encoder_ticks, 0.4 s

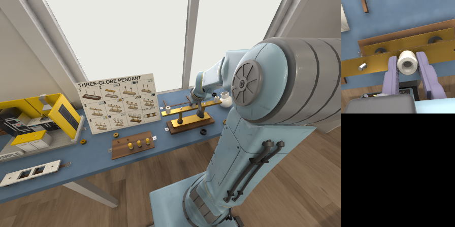R joints 73 1 55 124 4 37 -38, 454 -111 1027, 43 0 -90, -1 -100 0, 26. Torso joints 437. Base. Camera 18 158 1429, 69 -23 -69, -32 -95 0
2883,2058,2669,3461,2093,2469,1616,26,437,0,0,2048

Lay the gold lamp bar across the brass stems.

2882,2061,2669,3462,2092,2466,1618,37,437,0,0,2048
